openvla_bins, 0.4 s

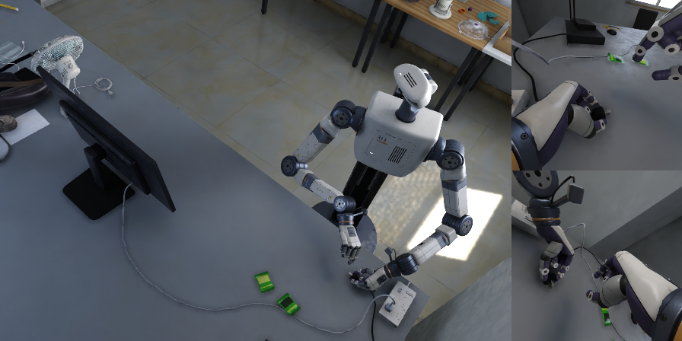R 375 360 1717, -22 89 39, 37 45 -81, 17, tips 15 24 125, 15 69 125, 6 43 75, -10 40 67, -22 39 60. L 424 457 1793, -66 8 75, 53 -65 54, 12, tips 16 -26 124, 15 -64 125, 6 -43 70, -10 -40 62, -21 -40 56. Base. Camera 1688, 10 -59 -80

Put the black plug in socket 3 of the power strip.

128 128 128 128 128 128 45 128 128 128 128 128 128 128 128 128 128 128 128 128 128 128 138 114 103 94 143 138 0 128 128 128 129 129 128 128 128 125 128 128 126 128 128 126 128 128 128
